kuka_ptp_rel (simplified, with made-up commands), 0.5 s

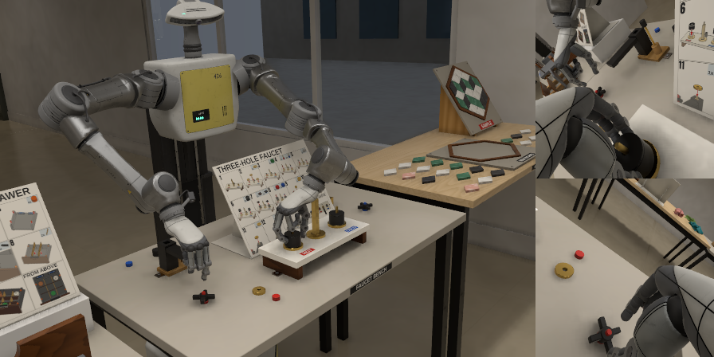R joints 68 80 -111 104 18 -25 96, 620 -439 82, 0 0 -100, 100 1 0, 23, tips 14 24 134, 16 78 136, 7 47 80, -11 44 72. L joints 72 3 -64 21 -70 70 91, 666 -140 97, 0 0 -100, 31 95 0, 39, tips 14 -21 134, 26 -78 135, 7 -77 136, -11 -46 60. Torso joints 806. Base. Camera 1692 -1121 717, -72 63 -30, 67 74 -6

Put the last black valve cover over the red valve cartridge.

R: PTP_REL {A1 -5.14, A2 -4.91, A3 3.20, A4 -7.44, A5 -2.06, A6 2.56, A7 0.84}
R: GRIP(22.8)
L: PTP_REL {A1 -0.04, A2 0.11, A3 -0.02, A4 0.28, A5 -0.05, A6 -0.06, A7 0.15}
L: GRIP(42.6)
L: SET_thumb({thumb_x 1.8, thumb_y 18.0, thumb_z 3.2})
L: SET_index({index_x 1.3, index_y -10.3, index_z 1.7})
L: SET_middle({middle_x 0.2, middle_y -10.0, middle_z 2.7})
